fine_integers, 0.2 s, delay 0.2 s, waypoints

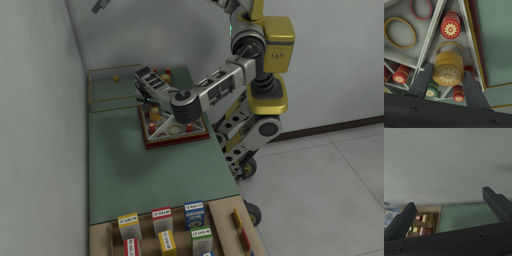R 570 139 1270, 51 70 -50, 52 -71 -47, 110. L 411 168 844, -6 -22 -97, 96 -27 0, 48. Base. Camera 175 1198 1720, 6 -73 -68, -100 -7 0
57036,13920,127010,-22102,-4181,-9500,11000,41070,16808,84350,23813,18081,-2750,4841,0,0,0

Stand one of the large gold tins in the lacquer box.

56975,13950,127107,-22146,-4140,-9411,11000,41152,17013,82951,23819,18080,-2647,3841,-2,1,-5
